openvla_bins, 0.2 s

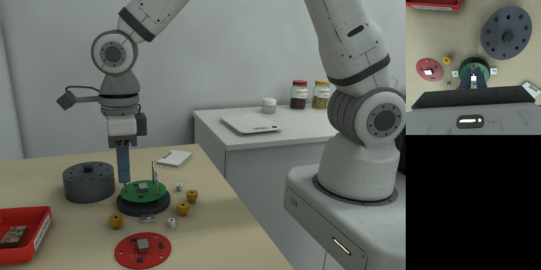R -148 73 637, -1 95 32, -27 -31 91, 11. Base. Camera 343, 1 -95 -32

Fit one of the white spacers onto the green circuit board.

128 132 129 128 128 128 16 128 128 128
